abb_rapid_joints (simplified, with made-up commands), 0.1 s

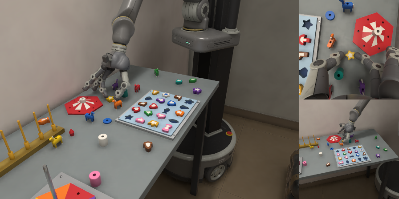R joints -15 35 3 110 21 13 45, 650 219 833, 36 23 -90, 58 -81 2, 30, tips 0 -27 176, 30 112 167, 0 27 178, -30 111 167. Torso joints 705. Base. Camera 910 1042 1278, -41 -77 -49, -88 48 -2
MoveAbsJ [-15.1,35.5,2.9,109.6,21.5,13.4,44.5], v10, fine, tool0;
g_MoveTo 29.9;
Set_thumb [0.0,-26.5,176.2];
Set_index [30.3,111.5,167.5];
Set_middle [0.0,26.6,178.4];
Set_ring [-30.3,110.7,166.9];
Set_torso [704.9];
Set_base [0.0,0.0,0.0];

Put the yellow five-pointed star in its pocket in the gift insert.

MoveAbsJ [-22.2,36.8,-5.0,101.5,9.2,31.0,50.8], v400, fine, tool0;
g_MoveTo 44.6;
Set_thumb [0.0,-35.8,176.2];
Set_index [30.3,119.5,161.5];
Set_middle [0.0,33.0,178.3];
Set_ring [-30.3,118.2,162.0];
